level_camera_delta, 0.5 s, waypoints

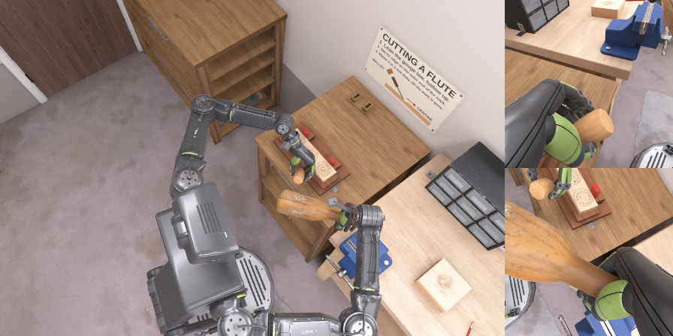R 262 1202 335, -30 90 -32, 32 41 85, 0, tips 14 47 121, 22 46 124, 5 43 121, -13 47 122, -27 47 108. L 152 1292 556, -18 85 -48, -97 -9 21, 32, tips 4 -22 123, 22 -68 125, 5 -69 126, -13 -70 121, -28 -65 109. Base. Camera 2278, -2 91 42, 100 2 0

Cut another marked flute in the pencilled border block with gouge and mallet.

R500498502501501502500t508534479i495466475m501493496l500499500 L500500502500500500485t507463487i498519493m500511496r500503500l501501500 B500500500
